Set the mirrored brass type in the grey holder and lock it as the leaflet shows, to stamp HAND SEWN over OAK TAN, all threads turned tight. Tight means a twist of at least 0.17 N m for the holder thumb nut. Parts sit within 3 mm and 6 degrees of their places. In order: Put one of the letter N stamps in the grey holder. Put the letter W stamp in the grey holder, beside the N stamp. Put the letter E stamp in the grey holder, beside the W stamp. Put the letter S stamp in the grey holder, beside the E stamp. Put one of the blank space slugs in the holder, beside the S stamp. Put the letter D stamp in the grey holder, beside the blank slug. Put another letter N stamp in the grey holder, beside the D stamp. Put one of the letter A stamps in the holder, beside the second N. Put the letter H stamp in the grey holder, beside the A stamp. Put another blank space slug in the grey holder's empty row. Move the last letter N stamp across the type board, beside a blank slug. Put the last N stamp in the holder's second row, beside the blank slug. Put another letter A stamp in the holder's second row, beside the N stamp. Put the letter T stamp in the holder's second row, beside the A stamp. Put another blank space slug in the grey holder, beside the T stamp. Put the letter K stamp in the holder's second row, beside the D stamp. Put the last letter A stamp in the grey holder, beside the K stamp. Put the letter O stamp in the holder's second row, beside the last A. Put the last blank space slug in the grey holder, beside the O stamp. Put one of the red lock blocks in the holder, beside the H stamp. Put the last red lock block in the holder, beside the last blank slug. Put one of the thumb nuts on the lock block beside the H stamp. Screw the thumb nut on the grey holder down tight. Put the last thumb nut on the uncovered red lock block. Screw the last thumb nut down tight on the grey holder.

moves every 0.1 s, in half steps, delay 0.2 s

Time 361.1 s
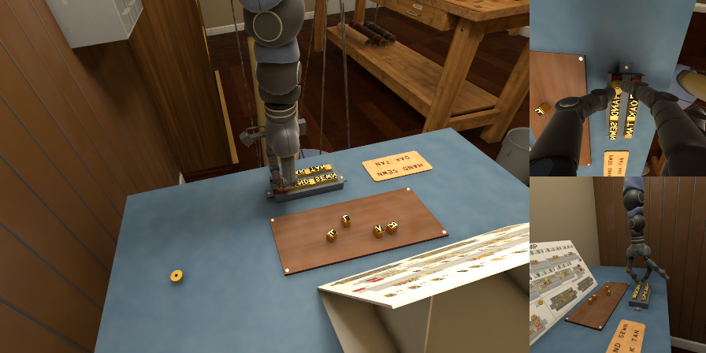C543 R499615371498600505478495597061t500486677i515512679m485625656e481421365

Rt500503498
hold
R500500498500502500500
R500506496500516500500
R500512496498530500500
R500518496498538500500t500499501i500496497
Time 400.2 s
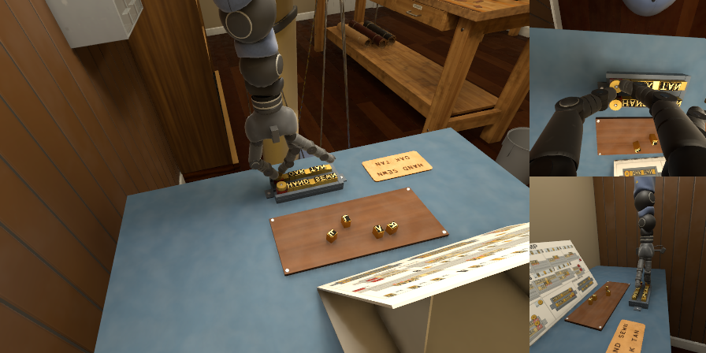C543 R496616378505600501598494518059t500486676i515511679m485625656e472421369

R494512503500532502500t500501502i500496496
R494518503500538500500t500502503i500495496
R494522503500540500500i500492495
R498522504500540500500t500498504i500486493
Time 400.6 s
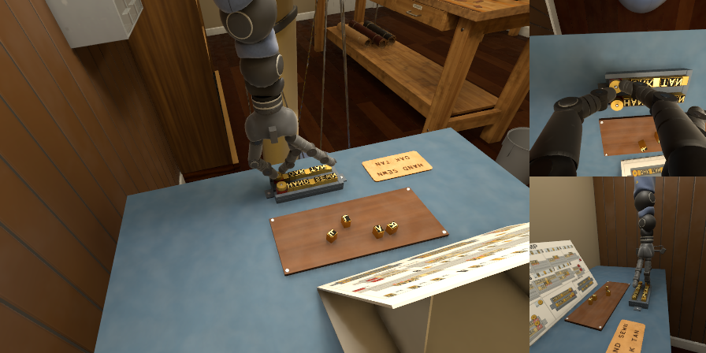C543 R496616378505600501600495506059t500486676i515512678m485625656e472421369

R500524504500540500500t500494505i500481492
R502524504500540498500
R502524504500538498500
R502524504500524498500
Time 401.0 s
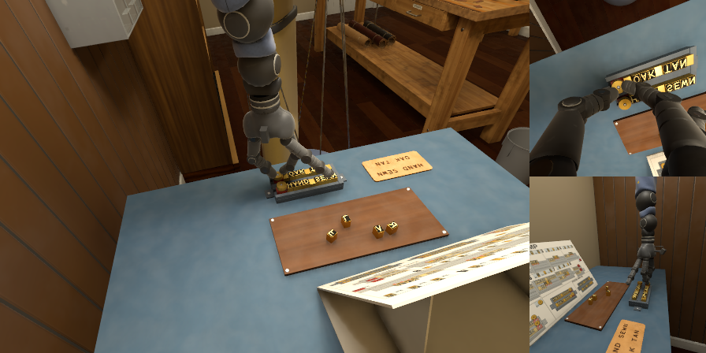C543 R494616378504600499597496477058t500490676i515515678m485625656e471422369

R502524504498510498500
hold
hold
R502524504500512498500
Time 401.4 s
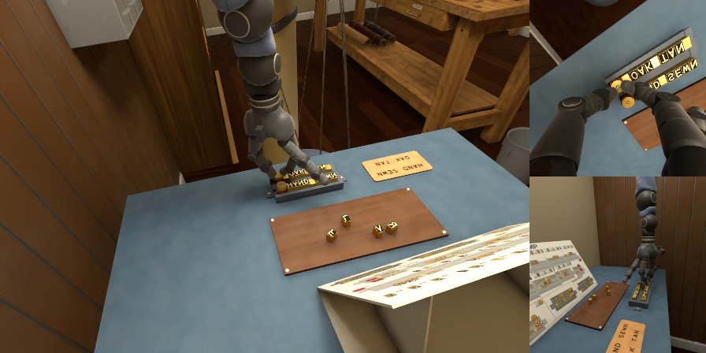C543 R494616378504600498592496460058t500489677i515514678m485625656e470422370

R502524504500524498500
R501524506498530498500
R501524506498528498500
R501526506500518498500
